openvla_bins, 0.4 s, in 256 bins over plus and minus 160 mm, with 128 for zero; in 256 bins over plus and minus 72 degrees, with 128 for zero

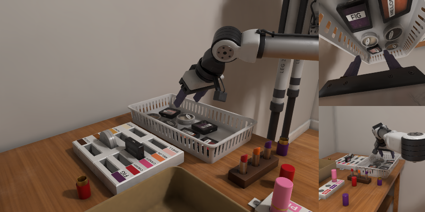R 86 -18 709, -31 56 77, -84 22 -50, 66. Camera 316, -3 -93 -36

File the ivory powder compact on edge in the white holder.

129 150 137 128 128 128 154
